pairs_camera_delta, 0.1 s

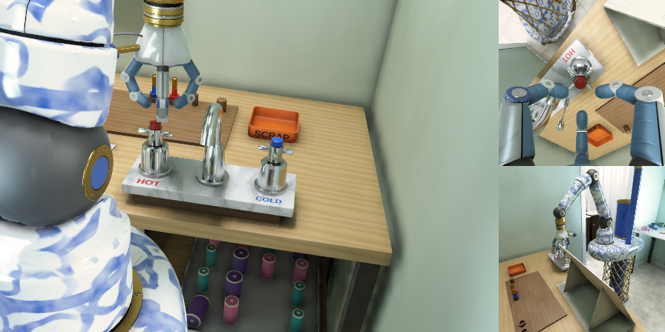R -144 -91 829, -10 85 52, -14 -53 83, 44, tips 0 -30 132, 26 15 132, -26 15 132. Base. Camera 1372, 10 -85 -52

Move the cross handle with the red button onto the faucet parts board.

position x=+0 y=+9 z=+3 rotation rx=-0.1 ry=+0.9 rz=+0.5 grip=+1 index index_x=+0 index_y=+0 index_z=+0 middle middle_x=+1 middle_y=+0 middle_z=+0 | base forward=+0 left=+0 turn_left=+0.0
